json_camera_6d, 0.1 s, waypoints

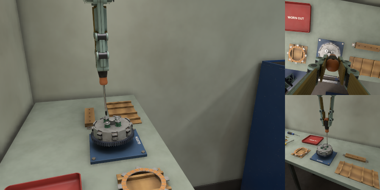R -118 -99 660, 0 95 32, -26 -31 91, 31. Base. Camera 395, 0 -95 -32
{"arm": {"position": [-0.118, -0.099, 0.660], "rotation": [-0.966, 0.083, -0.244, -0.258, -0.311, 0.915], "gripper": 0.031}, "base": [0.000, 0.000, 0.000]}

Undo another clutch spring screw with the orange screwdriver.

{"arm": {"position": [-0.119, -0.100, 0.660], "rotation": [-0.998, 0.020, -0.055, -0.059, -0.321, 0.945], "gripper": 0.021}, "base": [0.000, 0.000, 0.000]}
